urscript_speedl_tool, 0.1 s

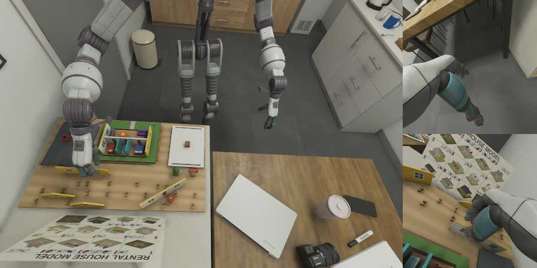R -385 809 304, -1 100 -8, -3 -8 -100, 17, tips 21 39 153, 34 76 155, 9 77 154. L 512 1040 778, -12 99 12, -23 -15 96, 119, tips 22 14 152, 30 -130 154, 6 -130 154. Base. Camera 1661, 7 85 52, 100 -8 0

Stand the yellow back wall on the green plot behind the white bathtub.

speedl(in_tool([0.001, -0.003, 0.024, 0.00, 0.00, 0.00]), a=5) # right
rq_move(219) # right
set_thumb([0.000, 0.000, 0.000]) # right
set_index([0.000, 0.000, 0.000]) # right
set_middle([0.000, 0.000, 0.000]) # right
speedl(in_tool([0.000, 0.000, 0.000, 0.00, 0.00, 0.00]), a=5) # left
rq_move(0) # left
set_thumb([0.000, 0.000, 0.000]) # left
set_index([0.000, 0.000, 0.000]) # left
set_middle([0.000, 0.000, 0.000]) # left
set_base([0.000, 0.000, 0.00])
